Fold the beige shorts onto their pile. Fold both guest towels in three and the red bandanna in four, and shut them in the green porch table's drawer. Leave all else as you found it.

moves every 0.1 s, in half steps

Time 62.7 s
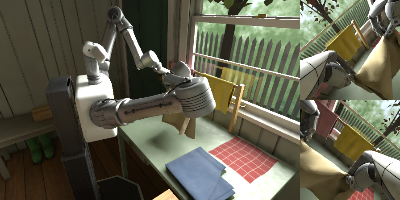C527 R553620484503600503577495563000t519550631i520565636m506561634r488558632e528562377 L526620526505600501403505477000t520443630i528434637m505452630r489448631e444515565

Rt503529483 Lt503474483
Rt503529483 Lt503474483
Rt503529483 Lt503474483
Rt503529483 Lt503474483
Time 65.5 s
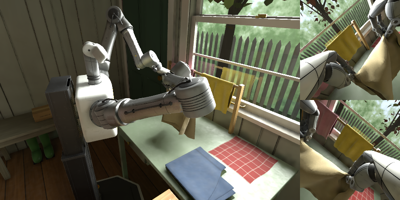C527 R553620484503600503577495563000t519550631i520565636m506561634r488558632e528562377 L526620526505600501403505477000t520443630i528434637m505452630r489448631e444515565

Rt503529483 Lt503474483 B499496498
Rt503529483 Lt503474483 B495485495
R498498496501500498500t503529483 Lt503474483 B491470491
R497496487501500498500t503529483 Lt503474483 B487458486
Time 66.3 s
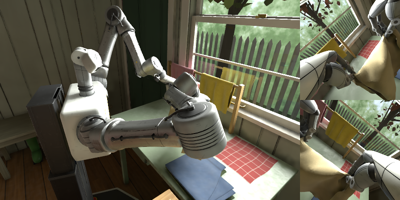C527 R553620440504600503582495557000t519550631i520565636m506561634r488558632e521562339 L529620484505600501401505484000t520443630i528434637m505452630r489448631e449515532

Rt503529483 Lt503474483 B488463487
Rt503529483 Lt503474483 B492476492
Rt503529483 Lt503474483
Rt503529483 Lt503474483
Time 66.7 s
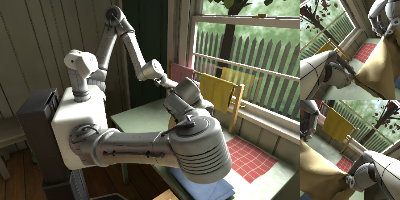C527 R552621429504600503583495556000t519550631i520565636m506561634r488558632e518562325 L529620473505600501401505486000t520443630i528434637m505452630r489448631e451515520

Rt503529483 Lt503474483
Rt503529483 Lt503474483
Rt503529483 Lt503474483
Rt503529483 Lt503474483
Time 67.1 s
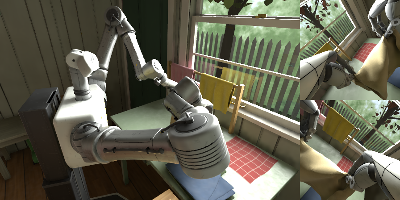C527 R552621430504600503583495556000t519550631i520565636m506561634r488558632e518562325 L529620474505600501401505486000t520443630i528434637m505452630r489448631e451515520

Rt503529483 Lt503474483
Rt503529483 Lt503474483
Rt503529483 Lt503474483
Rt503529483 Lt503474483
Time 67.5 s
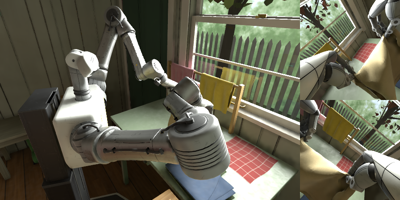C527 R552621430504600503583495556000t519550631i520565636m506561634r488558632e518562325 L529620474505600501401505486000t520443630i528434637m505452630r489448631e451515520

Rt503529483 Lt503474483
Rt503529483 Lt503474483
Rt503529483 Lt503474483
Rt503529483 Lt503474483
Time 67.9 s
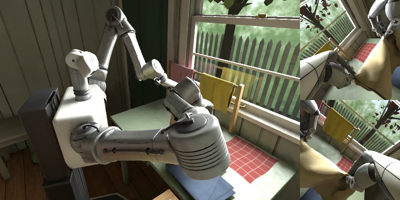C527 R552621430504600503583495556000t519550631i520565636m506561634r488558632e518562325 L529620474505600501401505486000t520443630i528434637m505452630r489448631e451515520

Rt503529483 Lt503474483
Rt503528483 Lt503474483
Rt503528483 Lt503474483
Rt503529483 Lt503474483
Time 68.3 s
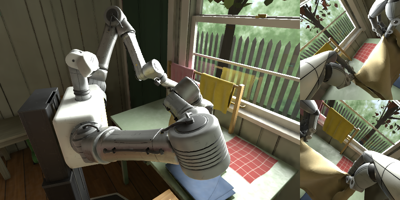C527 R552621430504600503583495556000t519550631i520565636m506561634r488558632e518562325 L529620474505600501401505486000t520443630i528434637m505452630r489448631e451515520

Rt503529484 Lt503474483
Rt503528484 Lt503474483
Rt503528483i501473488 Lt503474483
Rt503529483 Lt503474483
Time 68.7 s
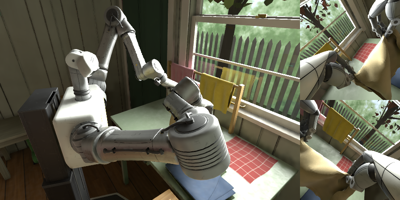C527 R552621430504600503583495556000t519550631i524564636m506562635r488558632e518562325 L529620474505600501401505486000t520443630i528434637m505452630r489448631e451515520

Rt503528483 Lt503474483
Rt503529483i495475489m499488495r500499500 Lt503474483
Rt503529483 Lt503474483i492531486
Rt503529483 Lt503474483
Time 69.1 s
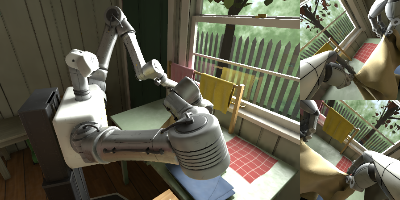C527 R552621430504600503583495556000t519550631i523564636m506561635r488557632e518562325 L529620474505600501401505486000t520443630i528434637m505452630r489448631e451515520

Rt503530483i497474488 Lt503474484
Rt503530483 L497498500t503474484
Rt503530483r500499500 Lt503475484
Rt503530483m500488494 Lt503475484
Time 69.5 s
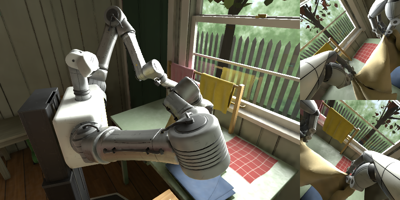C527 R552621430504600503583495556000t519551631i526563636m505561635r488556632e518562325 L529620474505600501401505486000t520442629i529435637m505453630r489448631e451515520

Rt503530482 Lt503475484
Rt503530482 Lt503475484
Rt503530482 Lt503475484
Rt503530482 Lt503475484
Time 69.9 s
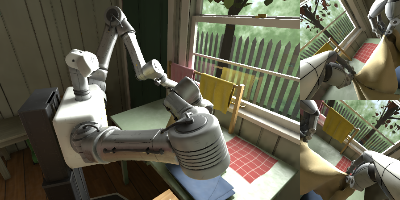C527 R552621430504600503583495556000t519551631i526563636m505561635r489556632e518562325 L529620474505600501401505486000t520442629i529435637m505453630r489448631e451515520

Rt503530482 Lt503475484
Rt503530482 Lt503475484
Rt503530482 Lt503475484
Rt503530482 Lt503475484
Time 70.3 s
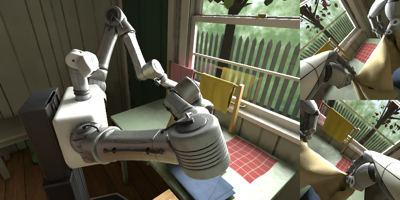C527 R552621430504600503583495556000t519551631i526563636m505561635r489556632e518562325 L529620474505600501401505486000t520442629i529435637m505453630r489448631e451515520

Rt503530482 Lt503475484
Rt503530482 Lt503475484
Rt503530482 Lt503475484
Rt503530482 Lt503475484
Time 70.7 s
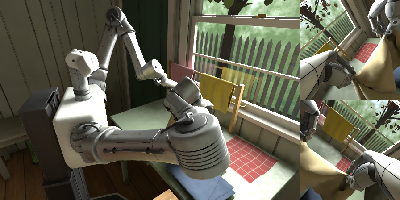C527 R552621430504600503583495556000t519551631i526563636m505561635r489556632e518562325 L529620474505600501401505486000t520442629i529435637m505453630r489448631e451515520

R503498500t503530482 L503498500t503475484
R520500501500498500500t503530482 L520498501500498500500t503475484e525514508
R541502501t503530482 L538500501t503475484e541524516
R561502502500498500500t503530482 L555502499500498500500t503475484e553534521
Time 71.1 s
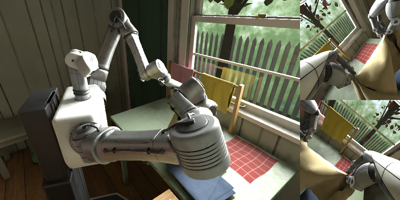C527 R559621430504600503582495557000t519551631i526563636m505561635r489556632e519563325 L535621474505600501401505485000t520442629i529435637m505453630r489448631e455518521

R573502503500496500500t503530482 L567502501498496499500t503475484e560544524
R578502503t503530482 L575502500498496499500t503475484e567554529
R587500502501498498500t503530482 L581502500t503475484e572562532
R591502503501498498500t503530482 L585502501500498497500t503475484e568556512
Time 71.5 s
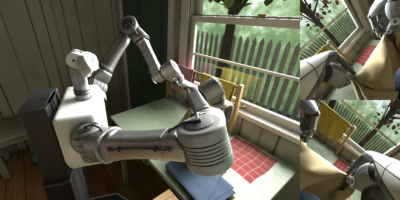C527 R577622430503600503581496559000t519551631i526563636m505561635r489556632e522566329 L553622474504600501402504483000t520442629i529435637m505453630r489448631e469528527

R595502501500498497500t503530482 L590502502500496497500t503475484
R597502500500496497500t503530482 L592502499500496497500t503475484
R595502501t503530482 L591502497t503475484
R592504502501498498500t503530482e530518548 L588502498500496497500t503475484e554530464
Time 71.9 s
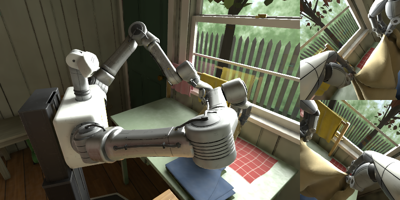C527 R599623431503600503579496561000t519551631i526563636m505561635r489556632e528570337 L573623474504600501402504481000t520442629i529435637m505453630r489448631e481535522

R588504503t503530482e527518551 L582504501t503475484e550530461
R578504503500498497500t503530482e527522551 L575504500500498497500t503475484e548532464
R568504502501496496500t503530482e524526549 L565504500500496497500t503475484e544534469
R558504502t503530482 L552502500t503475484e537532474
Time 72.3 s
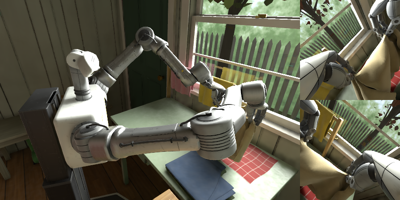C527 R616625431503600503578495563000t519551631i526563636m505561635r489556632e533573347 L589625474503600501403504478000t520442629i529435637m505453630r489448631e490541515

R540508499500498497500t503530482 L537508500501498496500t503475484e531528479
R510520498t503530482 L512518495t503475484
R486534491t503530482 L488530490t503475484
R475542487t503530482 L475538487t503475484
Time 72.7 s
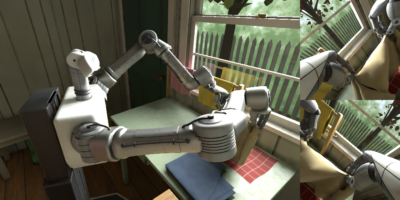C527 R618631430504600503577495563000t519551631i526563636m505561635r489556632e535577349 L591630472505600501403505477000t520442629i529435637m505453630r489448631e494545513

R472546484t503530482 L472544484t503475484
R470548483t503530482 L470544483t503475484
R469542482t503530482 L469538482t503475484e509512495
R461526478501500498500t503530482 L461524478498500499500t503475484e504502493
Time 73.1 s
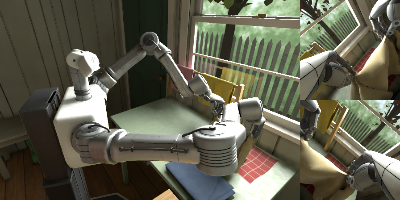C527 R612641426504600503577494563000t519551631i526563636m505561635r489556632e533580341 L585640468505600501403506477000t520442629i529435637m505453630r489448631e496547513

R452514473t503530482 L452512473t503475484
R446510471t503530482e481500458 L446508471500500497500t503475484
R444512467503500500500t503530482e477500455 L444510467t503475484
R443510465t503530482 L444510467501500498500t503475484
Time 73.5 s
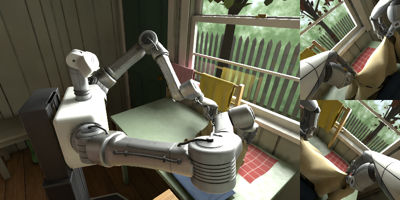C527 R601644419506600505578492563000t519551631i526563636m505561635r489556632e528580330 L574642461508600501403508477000t520442629i529435637m505453630r489448631e495546512

R441510464501500498500t503530482 L443510465t503475484
R443508465t503530482 L443508465t503475484e501494483
R446508468t503530482 L444508467498500499500t503475484e501492480
R449508471502498501500t503530482 L448506469500500497500t503475484e503496481
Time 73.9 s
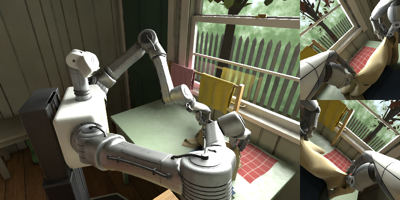C527 R590646411508600505577491563000t519551631i526563636m505561635r489556632e521581319 L563644454509600502403509477000t520442629i529435637m505453630r489448631e494543509

R454506474503498500500t503530482 L454506474t503475484
R461504478501500498500t503530482 L461504478501500498500t503475484
R472502484t503530482 L470504486t503475484
R482502493t503530482 L482500493t503475484
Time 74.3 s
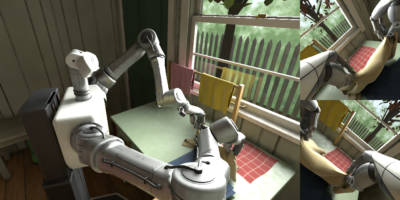C527 R583647407509599506577489563000t519551631i526563636m505561635r489556632e516583312 L556645449510599503403511477000t520442629i529435637m505453630r489448631e494543506

Rt503530482 Lt503475484
Rt503530482 Lt503475484
Rt503530482 Lt503475484
Rt503530482 Lt503475484
Rt503530482 Lt503475484
Rt503530482 Lt503475484
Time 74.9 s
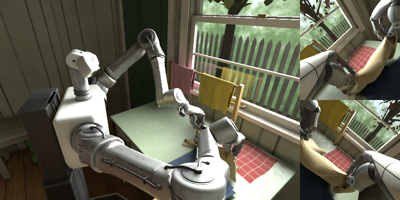C527 R582647407508599506577490563000t519551631i526563636m505561635r489556632e515583311 L556645449510599503403510477000t520442629i529435637m505453630r489448631e494543506

Rt503530482 Lt503475484
Rt503530482 Lt503475484
Rt503530482 Lt503475484e518536531
Rt503530482 L497498500t503475484e532570561
Rt503530482 Lt503475484e535588568
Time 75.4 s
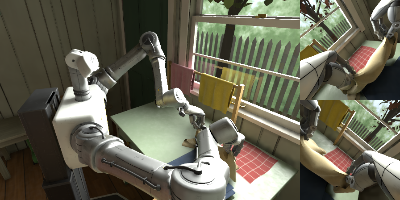C527 R582647407508599506577490563000t519551631i526563636m505561635r489556632e516582311 L556645449510599503403510477000t520442629i529435637m505453630r489448631e497549513

Rt503530482 Lt503475484e531594562
Rt503530482 Lt503475484e529600553
Rt503530482 Lt503475484e526602547
Rt503530482 Lt503475484e524610540
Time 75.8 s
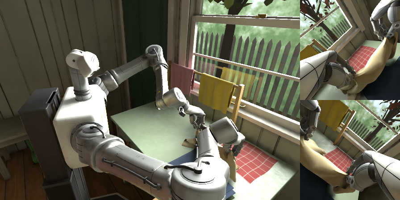C527 R582647407508599506577490563000t519551631i526563636m505561635r489556632e515582311 L556645449510599503403510477000t520442629i529435637m505453630r489448631e503569525

Rt503530482 Lt503475484e521612528
Rt503530482 Lt503475484e516612524
Rt503530482 Lt502475484e514614512
Rt503530482 Lt502475484e510614506
